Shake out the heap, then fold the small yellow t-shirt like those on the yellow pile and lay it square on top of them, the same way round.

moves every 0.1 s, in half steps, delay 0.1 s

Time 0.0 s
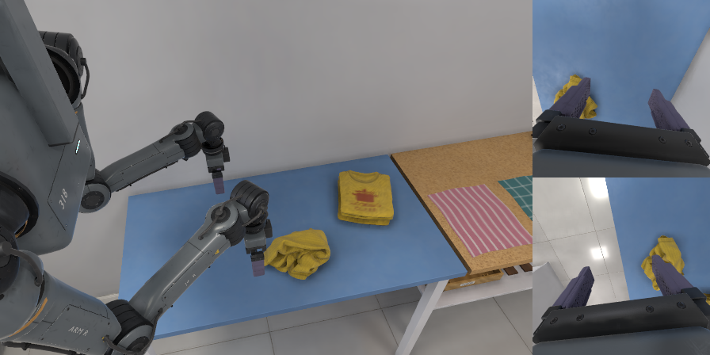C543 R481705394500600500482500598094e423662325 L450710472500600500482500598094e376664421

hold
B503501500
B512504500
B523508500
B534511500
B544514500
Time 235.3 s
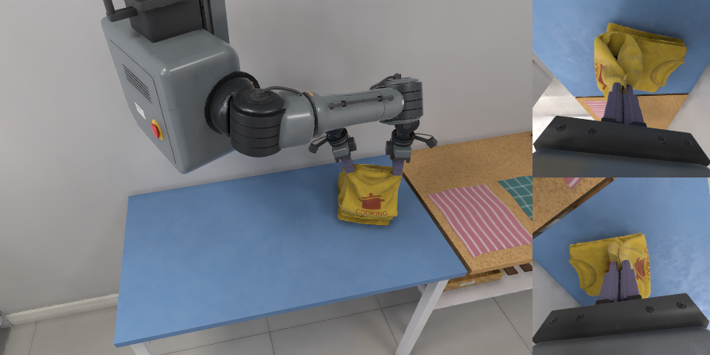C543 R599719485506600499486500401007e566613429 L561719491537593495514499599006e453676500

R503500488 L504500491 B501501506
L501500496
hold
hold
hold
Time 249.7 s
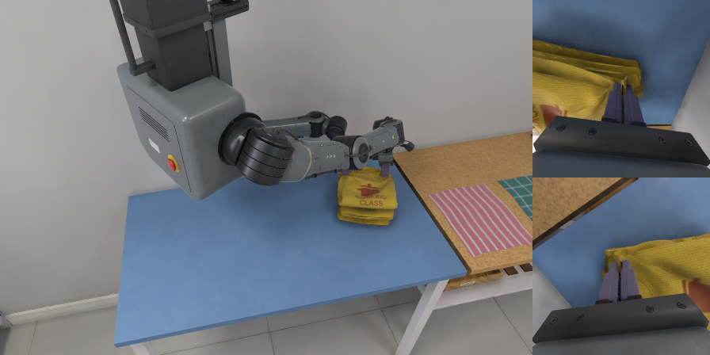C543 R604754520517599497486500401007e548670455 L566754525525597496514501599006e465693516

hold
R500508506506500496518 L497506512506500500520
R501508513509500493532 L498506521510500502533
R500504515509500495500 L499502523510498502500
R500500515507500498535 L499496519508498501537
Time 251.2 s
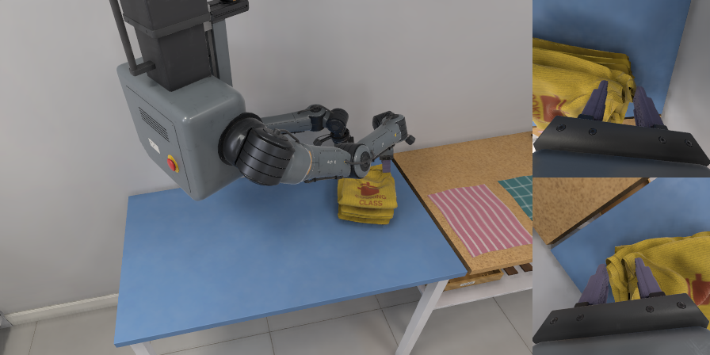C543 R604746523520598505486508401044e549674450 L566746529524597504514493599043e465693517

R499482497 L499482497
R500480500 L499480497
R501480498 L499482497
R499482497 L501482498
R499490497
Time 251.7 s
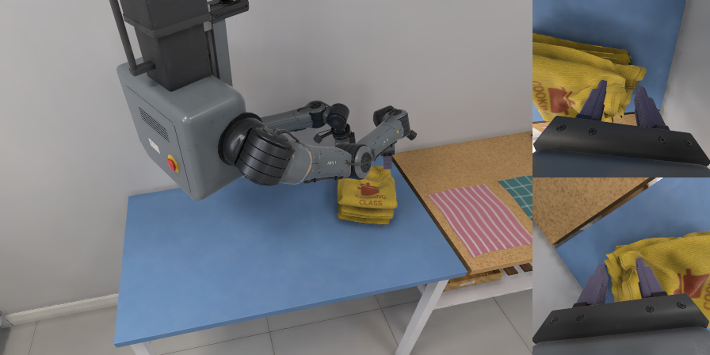C543 R604740523521598504486507401047e549673450 L566740528524597504514493599046e466693516

L501496498
R500500500
L500500500
hold
hold
hold
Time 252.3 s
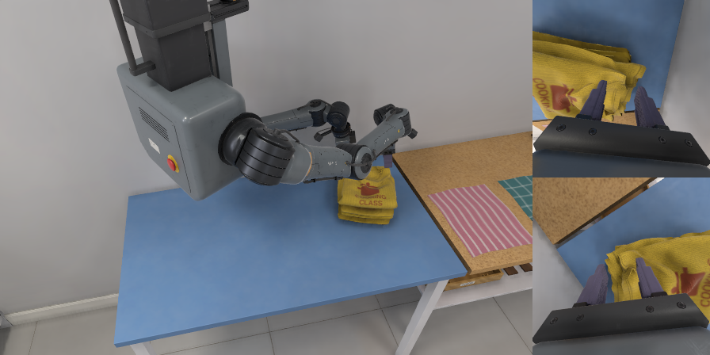C543 R604739522520598504486507401047e549673450 L566739528524597504514493599046e466693515

R500484494500500500506 L496486494501500503507
R500472489 L494472489500500504500
R501480492 L497478490499500504500e512488496
R499494497 Le514482514
Le515480521
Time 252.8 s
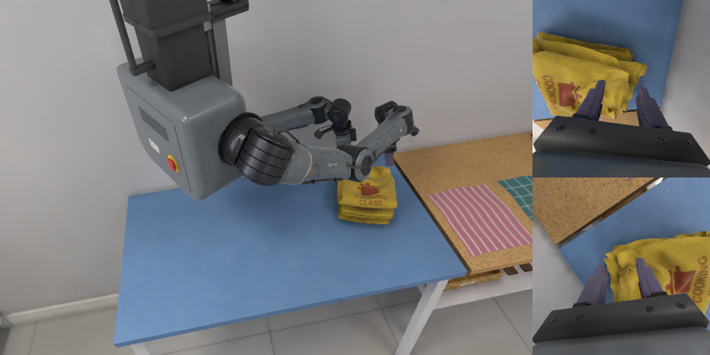C543 R604735521521598504486507401053e549674449 L565735527522598503514493599053e468691515

Le515478523
Le516476526
Le517474528
Le516472530
Le515468532
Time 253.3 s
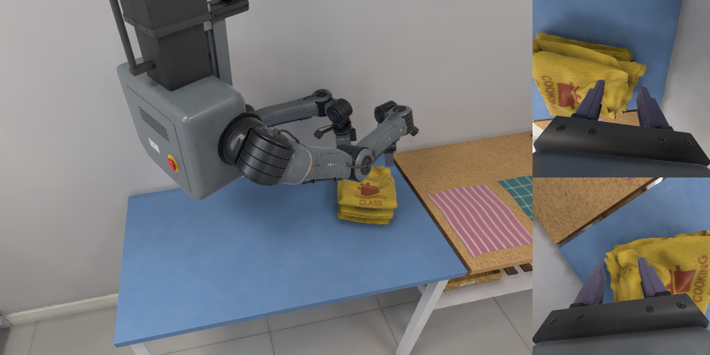C543 R604735521520598504486507401053e549674449 L565735527522597504514493599053e472684523

Le515466534
Le515464534
Le513464533
Le512464530
Le510464528
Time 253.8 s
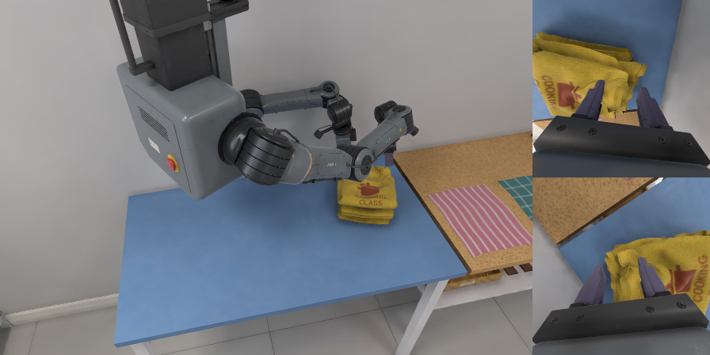C543 R604735521520598504486507401053e549674449 L565735527522598504514493599053e475675532

Le511464526
Le509464525
L499500502
R500498506
hold
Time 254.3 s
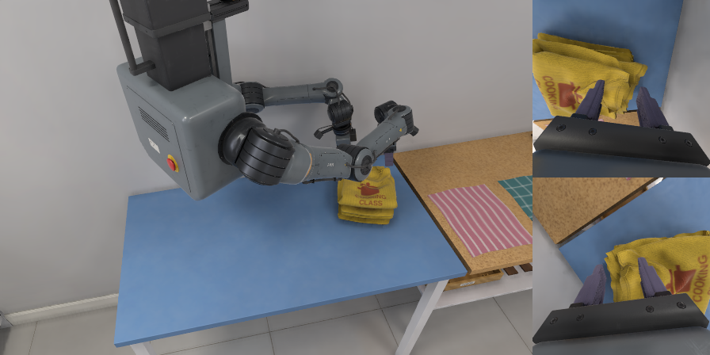C543 R604735521520598504486507401053e549674449 L565735526522598503514493599053e476671534

hold
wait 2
B496496500
B487488500
B476477500
B468469499
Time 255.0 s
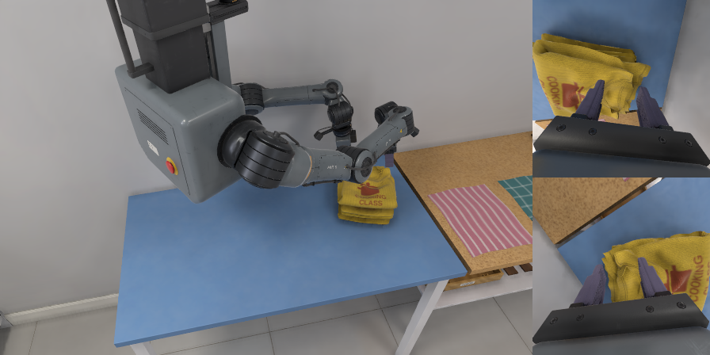C543 R603735515520598504486507401053e548674442 L564735520522598503514493599053e476671527

B465467499
B469471500
B479480500
B491492500
hold
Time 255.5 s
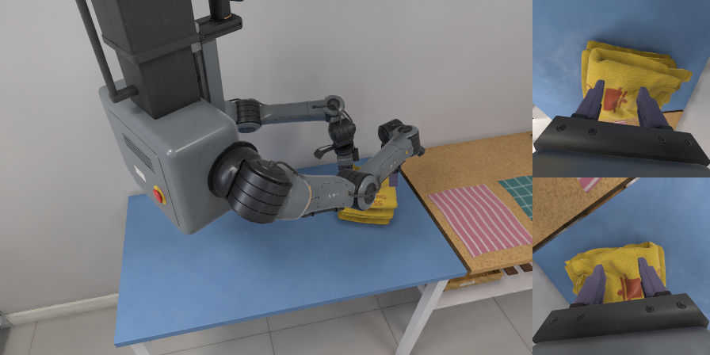C543 R601735493520598504486507401053e546674422 L562736498522598503514494599053e474671508

hold
hold
hold
L501500498
hold
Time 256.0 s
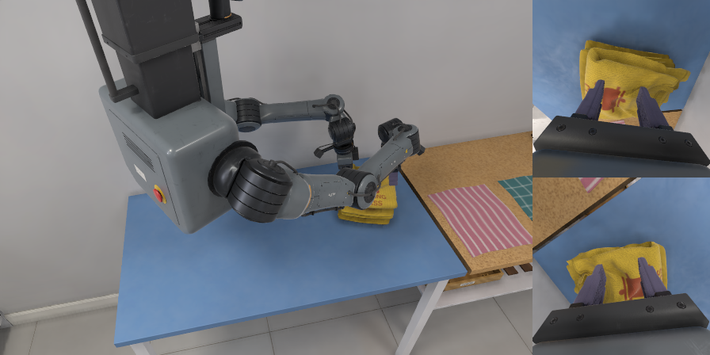C543 R601735495520598504486507401053e546674423 L562735500522598503514494599053e474671508

hold
hold
R500498500 L500498500
R500488500e500488500 L500488500e500488500
R500472500e500472500 L500472500e500472500
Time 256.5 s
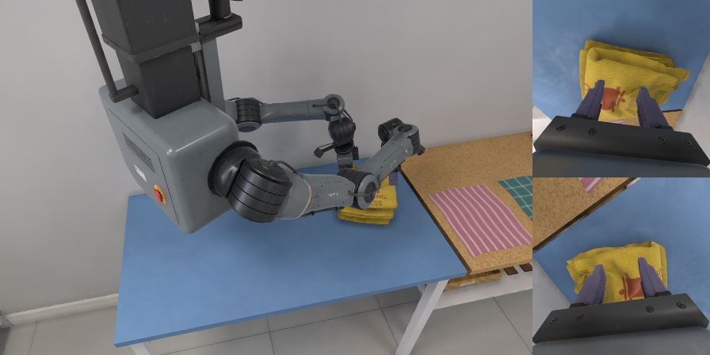C543 R601734495520598504486507401053e546673423 L562734500522598503514494599053e474670508

R502458501e500460500 L502458501e500460500
R500452500e499458502 L502452501e502456501
R500452500e499458502 L500452500e502458501
R500456500e499458502 L498456499e500458500
R500460500e500458500 L498460499e500458500
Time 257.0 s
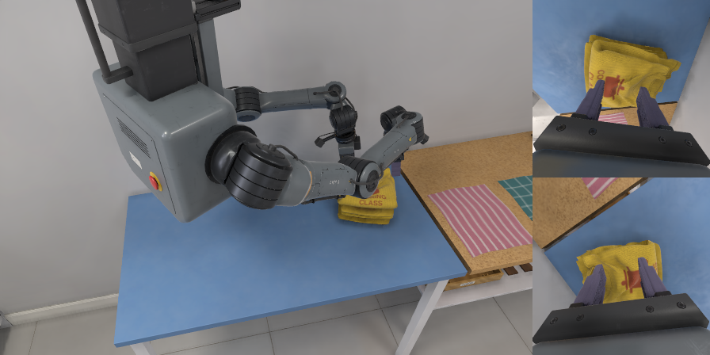C543 R601721495521598504486507401053e546661423 L562721500522598503514494599053e474658508

R498460499e500458500 L500460500e500458500
R500458500e500458500 L500458500e500458500
R500458500e500458500 L500458500e500458500
R500458500e500458500 L500458500e500458500
R500460500e500458500 L500460500e500460500
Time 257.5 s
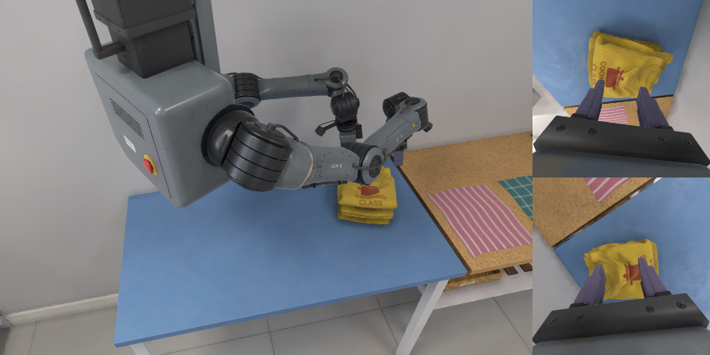C543 R601709495520598504486507401053e546650423 L562710500522598503514494599053e474647508

R500468500e501462498 L500468500e498462499
R500482500e499472497 L500482500e498474499
hold
hold
hold
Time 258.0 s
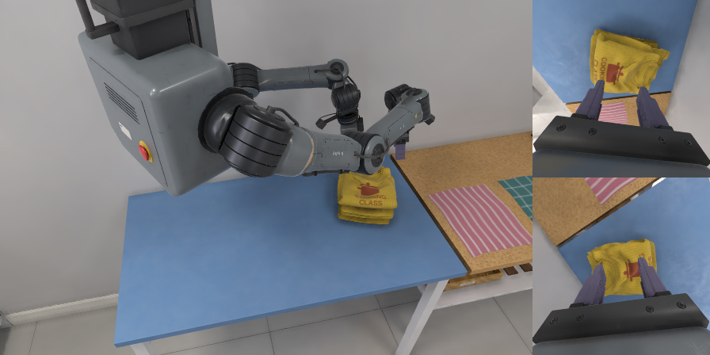C543 R601705495520598504486507401053e546644423 L562705500522598503514494599053e474641508

hold
hold
R496498488504506501503
R493498474505514504507 L500498500498500499503
R491498458508520507500 L502498501
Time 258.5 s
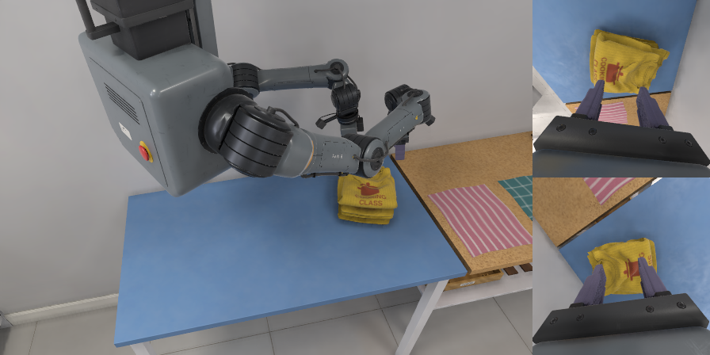C543 R600705492519598505481509402053e546647421 L562705500522598503514494599053e474641508

R488494450512524509512e470550477 L504496501498500499504
R488494444512528509500e451560487 L506496500499500497500
R487496445512528509505e438558499 L506496500499500497506
R487496447512528509500e432550508 L507494503
R487496447512530509505e433542512 L510492502498500499500
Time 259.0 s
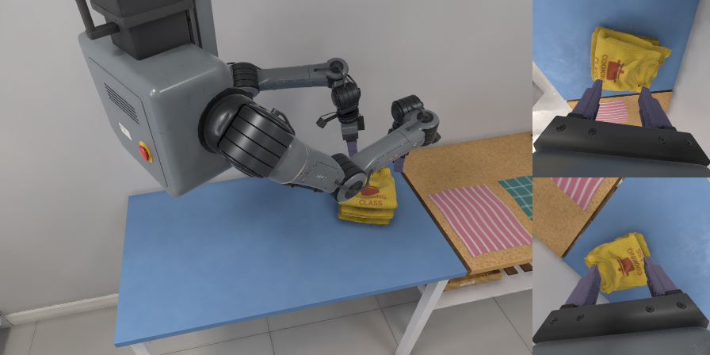C543 R597703478513598513456518412070e532661419 L564704501523597501514495599059e474640509

R488496450512530509500e435534511 L510494502
R485496451510528508503e440528511 L510496502497500497504
R484496455510528508500e445524508 L511494500
R485498457512528507503e448520505 L512492503499500497500
R487496456512528507500e452516507 L515490500498500495500
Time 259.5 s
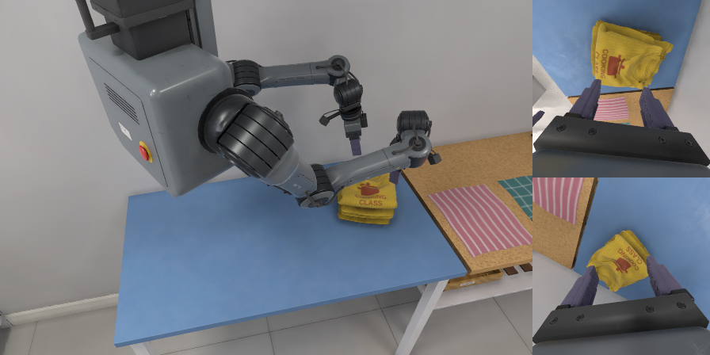C543 R593702464510597521432523430081e515669421 L567702501525597499514497599063e475638508

R488496461510528506500e458514503 L515492500
R490498477507518505500e471514491 L511496500
Re485516479
Re493516476
Re493514476
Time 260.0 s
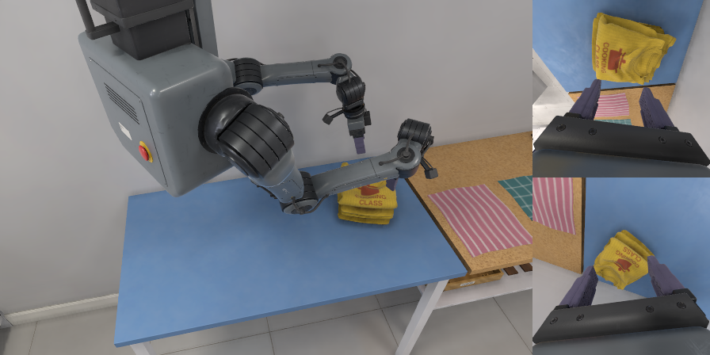C543 R591701459510596525423523441081e508673418 L569701501527596499514497599063e476637508

Re495514474
Re496512477
Re498510478
Re498510478
hold
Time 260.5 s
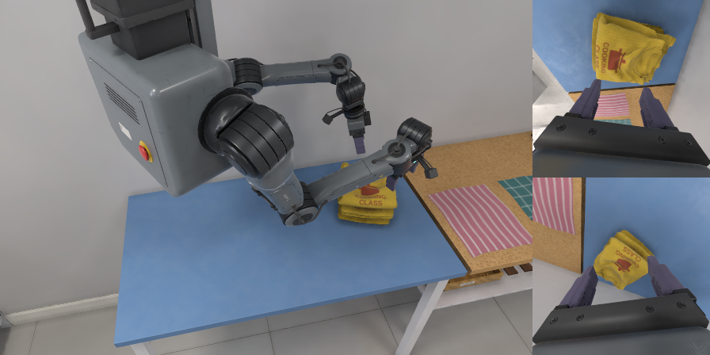C543 R591701459510596525423523441081e507676412 L569701501527596499514497599063e476637508

Re504508480
R499500497500502500503 L502498501499500497503
R493500480504512501500e487508484 L509496499
R487496467511524504506e472510489 L518492498499500497505
R486496460512528507500 L525490497497500497500
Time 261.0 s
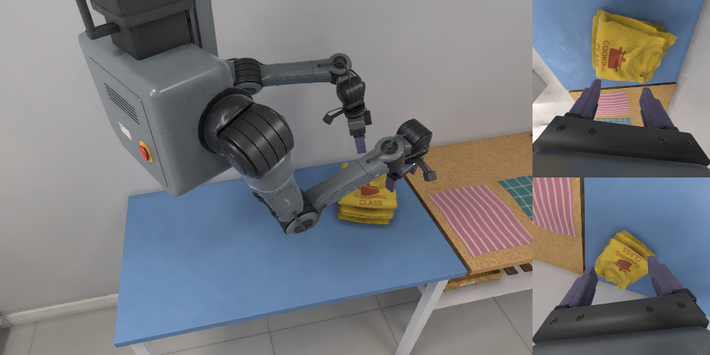C543 R590701455511595528417524449087e505678408 L571700501528596498514498599068e477636508

R487498463510526506500 L524490499497500497500
R491498479507516503500 L515492500
Re497504492 L504498500501500498500
R500500500500502500503
R496500488503508503500e499504487 L509496499501500498503
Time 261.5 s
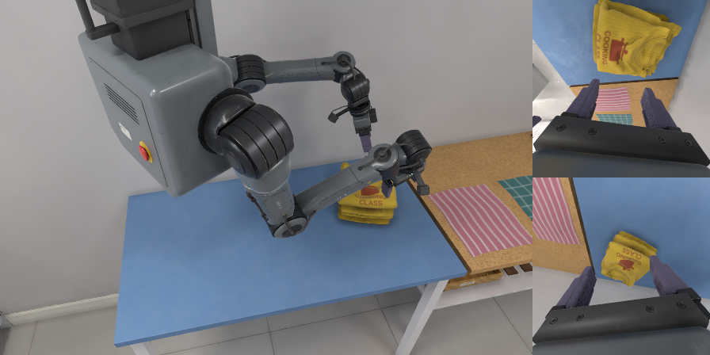C543 R588701450512594532411524462090e500680406 L575699501530595497514499599068e479634507

R490498472509520506503 L522492498499500497504
R485496466510528506500 L530488495497500497500
R485498468512528507500 L532488495498500495505
R487498473510524506500e475504497 L529490497
R489500478507518503500e485504490 L522492500499500497500
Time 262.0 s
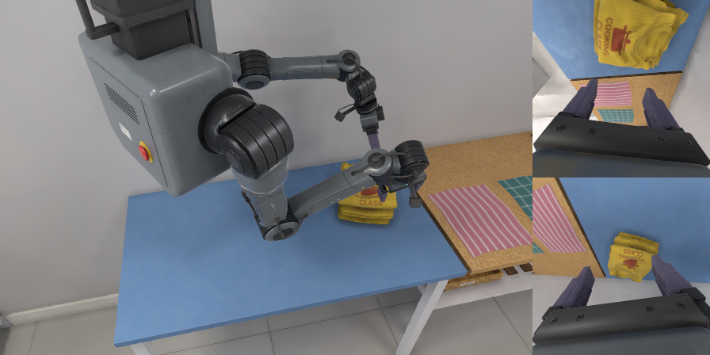C543 R585700442515591538403521486093e494681405 L582696500533594496514500599073e483627502

R496498488504510501500 L513494499
R497500497
hold
R500500500500500500500
hold
R502504501 L500504500
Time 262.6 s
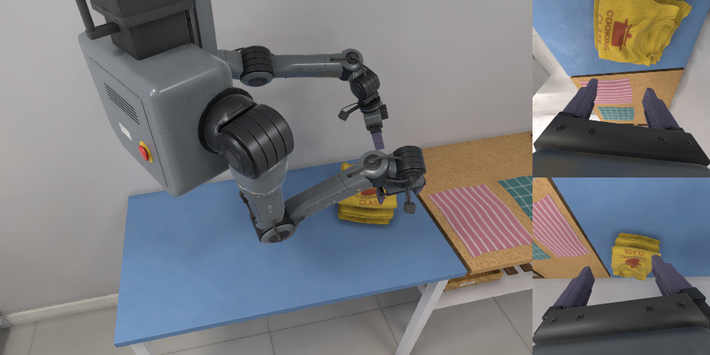C543 R584700440516591539403521491093e493681404 L584696500534594495514500599073e484625501

R500512500e502512501 L500512500e499514502
R500524500e503528499 L500524500e499528502
R498536499e503538499 L498536499e499538502
R500544500e499540502 L500542500e500540500
R500552500e496540505 L500552500e501544498
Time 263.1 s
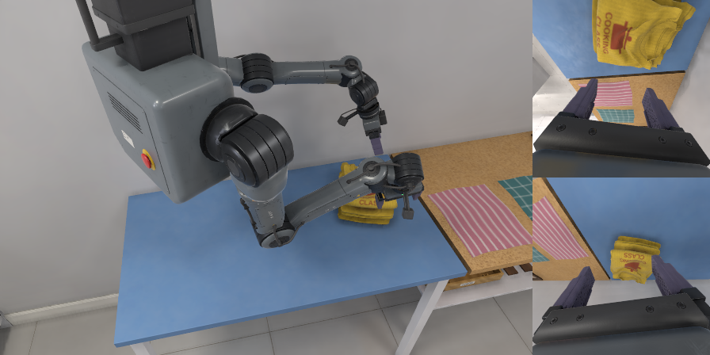C543 R584708440516591539403521491093e492688405 L584703500534594495514500599073e484633501

R500550500e497540503 L500550500e501544498
R500544500e499540502 L500544500e500542500
R500540500e500540500 L500540500e500540500
R500536500e503540499 L500538500e500540500
R500538500e503540499 L500538500e500540500
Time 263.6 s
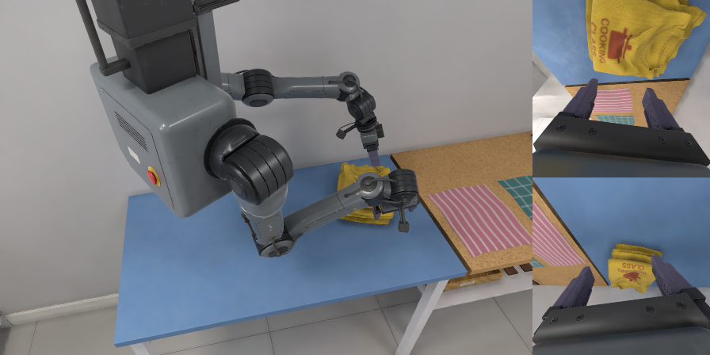C543 R584720440516591539403521491093e492700405 L584716500534594495514500599073e484644500

R500540500e500540500 L500540500e500540500
R500542500e499540502 L500542500e500540500
R500538500e502540501 L500538500e500540500
R500536500e503540499 L500536500e499540502
R500540500e500540500 L500540500e500540500
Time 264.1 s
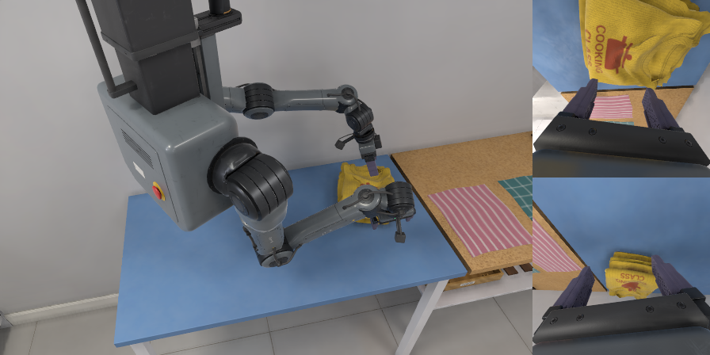C543 R584731440516591539403521491093e492711405 L584727500534594495514500599073e484656500

R500540500e500540500 L500540500e500540500
R500540500e500540500 L500540500e500540500
R500540500e500540500 L500540500e500540500
R500540500e500540500 L500540500e500540500
R500534500e503540499 L500534500e499538502
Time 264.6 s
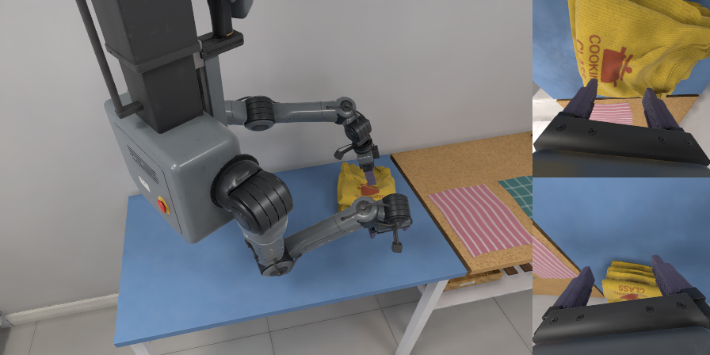C543 R584743440516591539403521491093e492722405 L584738500534594495514500599073e484667500

R500524500e506540496 L500524500e500534504
R500512500e506524496 L500512500e501520503
hold
hold
L500502500
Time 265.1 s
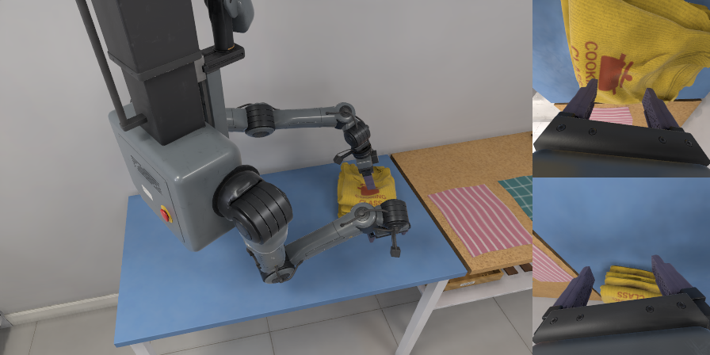C543 R584746440516591539403521491093e493727404 L584741500534594495514500599073e484671501

hold
R500502500
L500504500
L500508500
L500512500
L500512500
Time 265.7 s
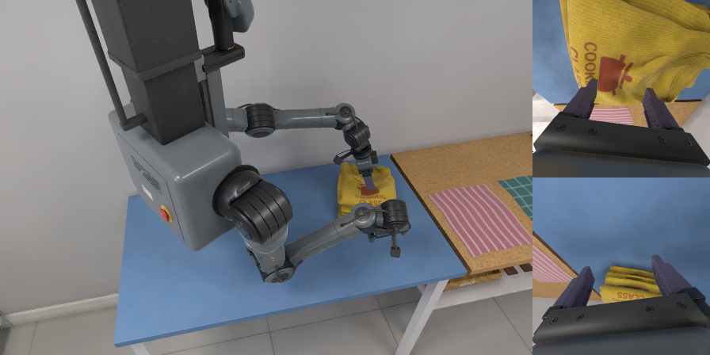C543 R584746440516591539403521491093e493727404 L584743500534594495514500599073e484672500

L500512500
L500512500
L500512500
L500512500
L500510500
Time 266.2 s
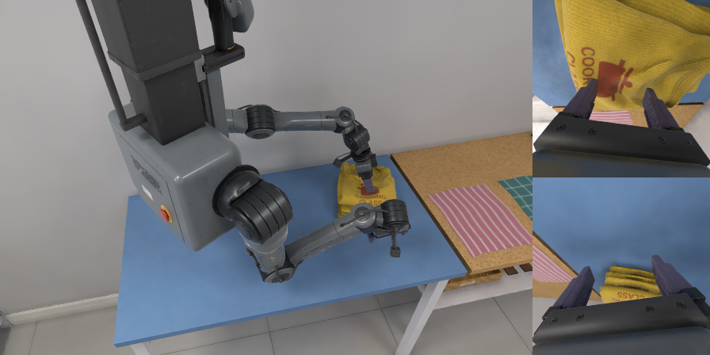C543 R584746440516591539403521491093e493727404 L584746500534594495514500599073e485672499

L501510498
L500512500
L500512500
L500510500
L502510501
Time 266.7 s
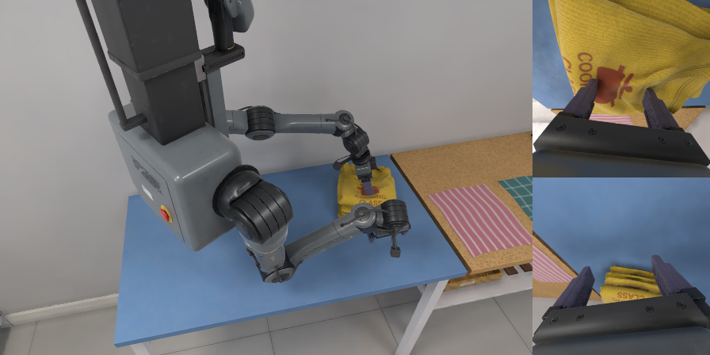C543 R584746440516591539403521491093e493727404 L584749500534594495514500599073e485673498

L502512501
L501512498
L498512499
L500512500e496512500
L502512501
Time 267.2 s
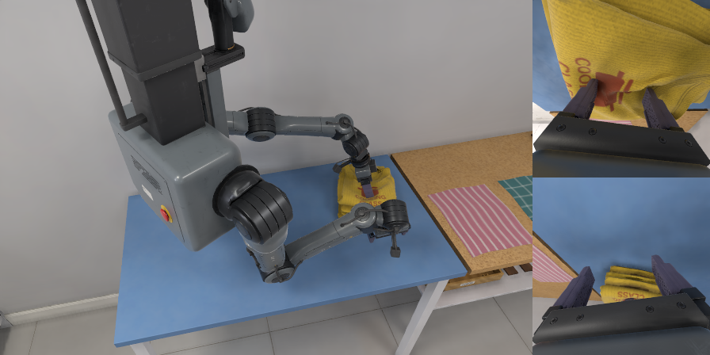C543 R584746440516591539403521491093e493727404 L584752500534594495514500599073e485674497

L500510500
hold
L498504499
hold
hold
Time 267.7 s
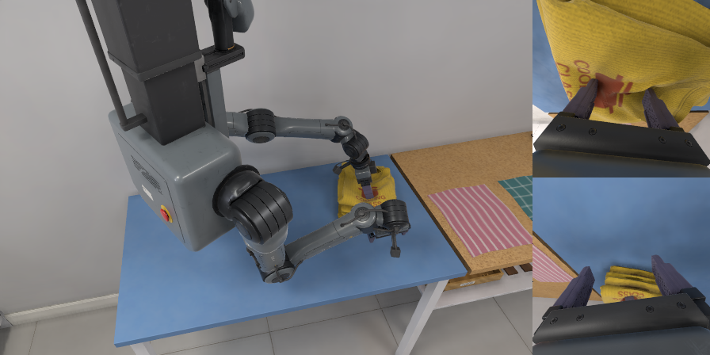C543 R584746440516591539403521491093e493727404 L584753500534594495514500599073e485674497

hold
L499504502500500500505
L500504504500500500511e497506503
L500502506e494512504
L499502508500500500516e493512506
L500504511e497506503
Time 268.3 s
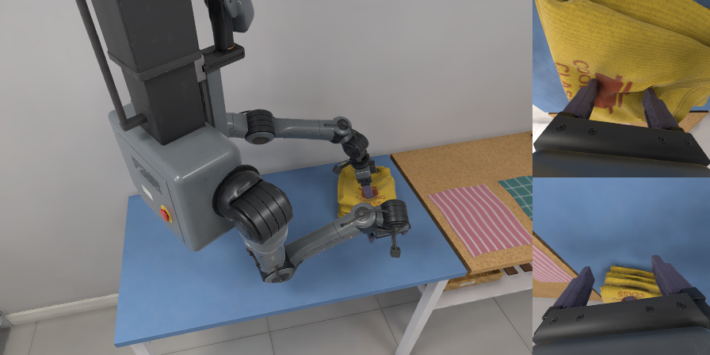C543 R584746440516591539403521491093e493727404 L584753500534594495514500599073e484676497

L501504509500500500521e497504501
L499502508e497506503
L499502508e497508503
Le497506503
hold
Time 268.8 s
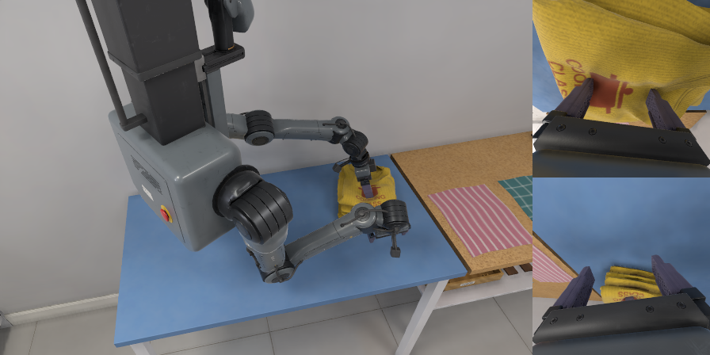C543 R584746440516591539403521491093e493727404 L584753502534594495514500599094e483677498

hold
hold
R500494500e499494502 L500496500e500494500
R500484500e499484502 L500486500e500484500
R500474500e500472500 L501474498e500472500
R500464500e500464500 L500464500e500464500
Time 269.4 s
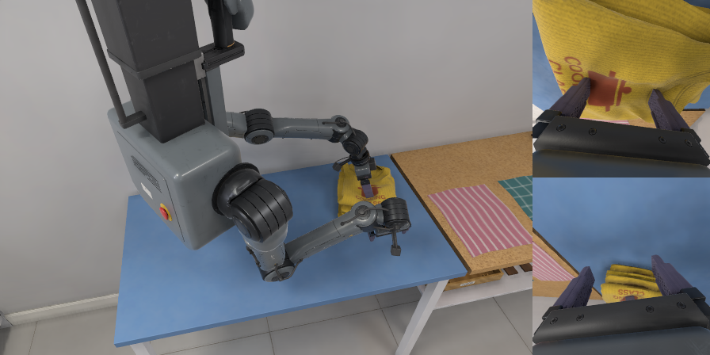C543 R584742440516591539403521491093e493724404 L584750502534594495514500599094e483674498

R500456500e503460499 L500456500e499460502
R500448500e506460496 L500448500e498460506
R500454500e503460497 L500452500e499460504
R501460498e500460500 L500460500e500460500
R500462500e499460502 L500462500e500460500
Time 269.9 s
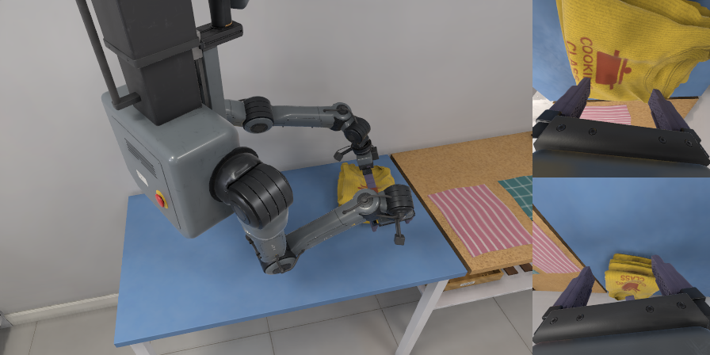C543 R584730440516591539403521491093e494713404 L584738502534594495514500599094e483663499

R500460500e500460500 L500460500e500460500
R500462500e500460500 L500462500e500460500
R500462500e500460500 L500460500e500460500
R500460500e500460500 L500458500e500460500
R500462500e499460502 L500460500e500460500
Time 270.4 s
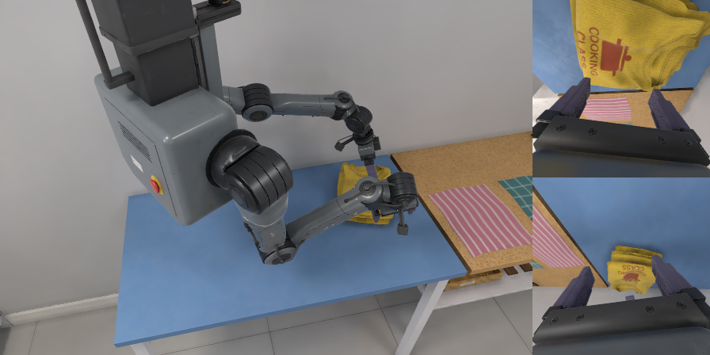C543 R584719440516591539403521491093e494702404 L584726502534594495514500599094e483651499

R500462500e499460502 L500462500e500460500
R500460500e500460500 L500462500e500460500
R500460500e500460500 L500462500e500460500
R500462500e500460500 L500462500e500460500
R500462500e500460500 L500462500e500460500
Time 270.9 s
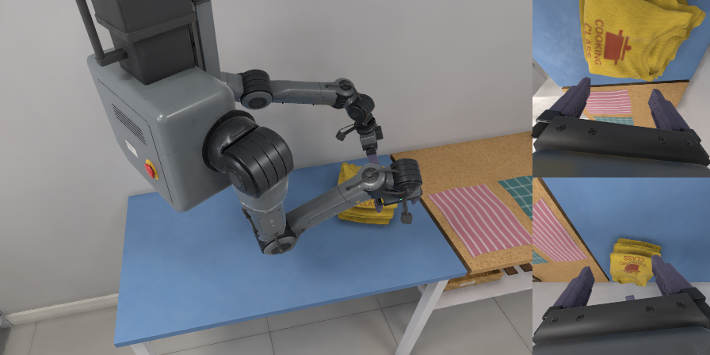C543 R584708440516591539403521491093e493691404 L584716502534594495514500599094e483640498

R500460500e500460500 L500460500e500460500
R500460500e500460500 L500460500e500460500
R500462500e500460500 L500462500e500460500
R500468500e497460503 L500468500e501460498
R500480500e494466504 L500478500e501466496
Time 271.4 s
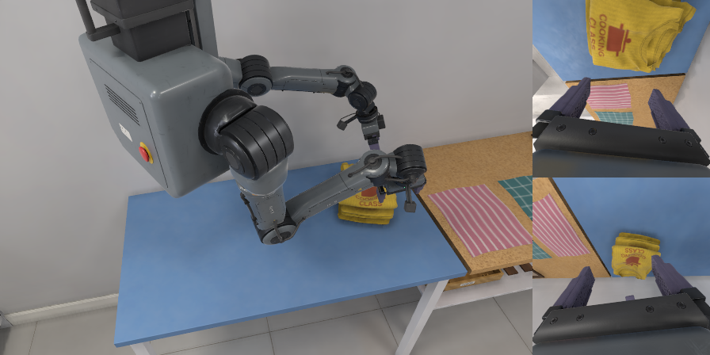C543 R584697440516591539403521491093e493680404 L584705502534594495514500599094e483629498

R498490499e497482501 L500490500e501482498
Le501496498
hold
hold
hold
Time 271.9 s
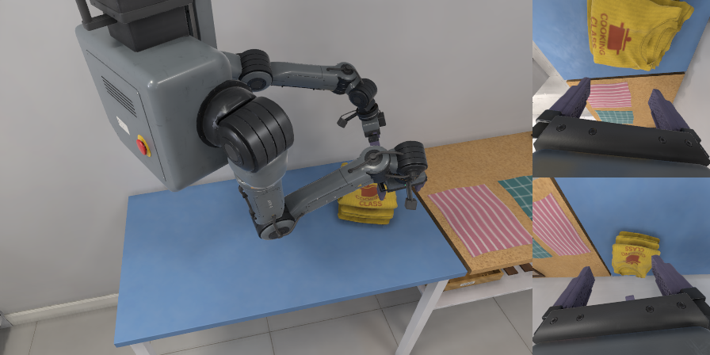C543 R584696440516591539403521491093e493677404 L584704502534594495514500599094e483627498

hold
hold
R502500501e510504487
Re517506479
Re515504478
hold
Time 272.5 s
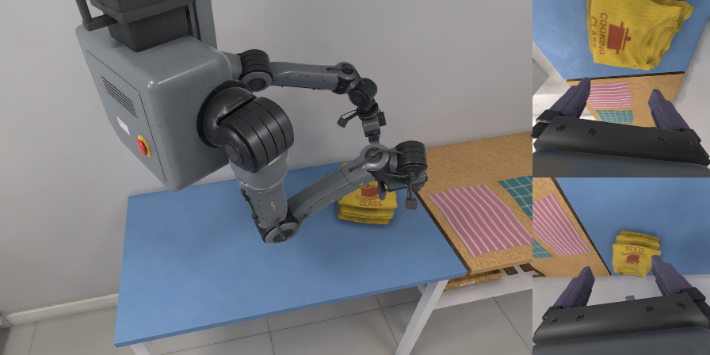C543 R584696440516591539403521491093e495678401 L584704502534594495514500599094e483627498

hold
hold
B495502500
B484507500
B470513500
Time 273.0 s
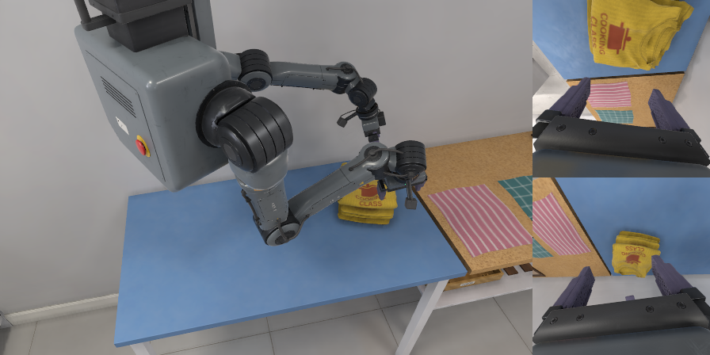C543 R582696440516591539403521491093e492678400 L582703502534594495514500599094e480627497

B458518500
B451521500
L498500499 B449522500
B452521500
B459517500
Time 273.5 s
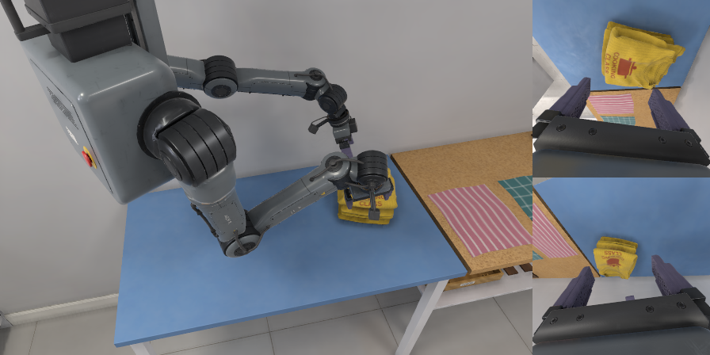C543 R554696431516591539403521491093e466678391 L554704493534594495514500599094e454627489

R502498501 B470512500
B484507500
hold
hold
hold
